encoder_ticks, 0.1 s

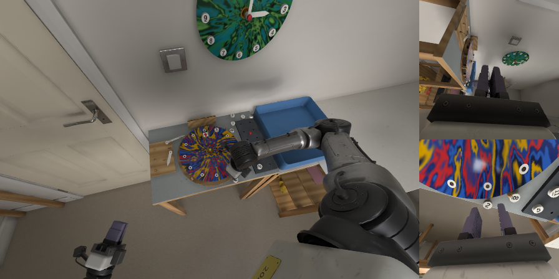R joints 19 62 -50 139 53 -94 65, 283 -271 65, -1 -1 -100, 0 -100 1, 34. L joints 70 59 -124 118 81 43 -115, 418 163 118, 57 -82 2, -1 1 100, 8. Torso joints 467. Base. Head -43 59. Camera 209 -46 692, 37 -35 -86, -69 -73 0
2269,2754,1480,3632,2651,979,2783,34,2845,2716,634,3385,2972,2532,745,8,467,0,0,2048,1554,2725

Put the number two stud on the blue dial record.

2237,2745,1457,3625,2597,1004,2785,34,2845,2715,634,3385,2973,2532,745,9,467,0,0,2048,1553,2724
